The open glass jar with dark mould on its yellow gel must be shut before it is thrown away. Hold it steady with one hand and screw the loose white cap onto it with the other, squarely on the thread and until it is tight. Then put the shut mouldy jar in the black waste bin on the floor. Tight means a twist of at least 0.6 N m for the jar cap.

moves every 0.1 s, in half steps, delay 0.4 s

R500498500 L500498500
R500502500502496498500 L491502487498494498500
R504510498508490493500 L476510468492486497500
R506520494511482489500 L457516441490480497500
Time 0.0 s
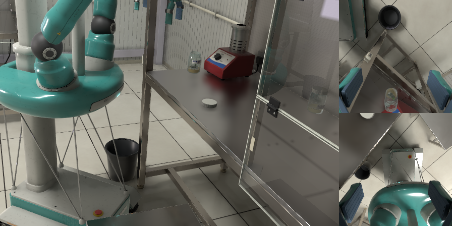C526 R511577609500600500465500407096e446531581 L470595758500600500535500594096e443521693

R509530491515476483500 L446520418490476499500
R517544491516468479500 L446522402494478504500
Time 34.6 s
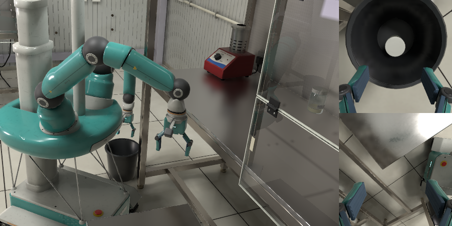C526 R518673532500600500402500522090e451591542 L456784757496599484403500525080e457657751

hold
hold
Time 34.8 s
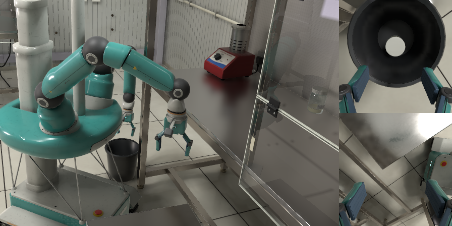C526 R518673532500600500402500522090e451591542 L456783757496599484403500525080e457655751

hold
hold
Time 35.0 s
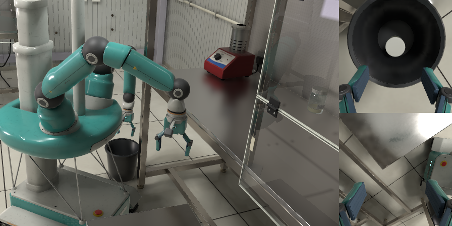C526 R518673532500600500402500522090e451591542 L456783757496599484403500525080e457656751

hold
hold
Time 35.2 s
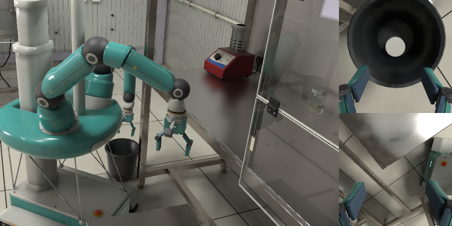C526 R518673532500600500402500522090e451591542 L456783757496599484403500525080e457656751

hold
hold
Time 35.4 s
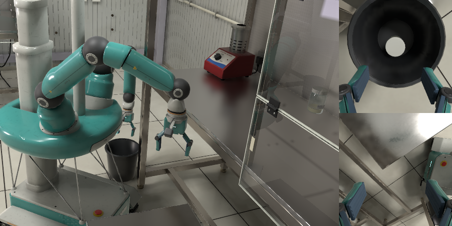C526 R518673532500600500402500522090e451591542 L456783757496599483403500525080e457656751

done
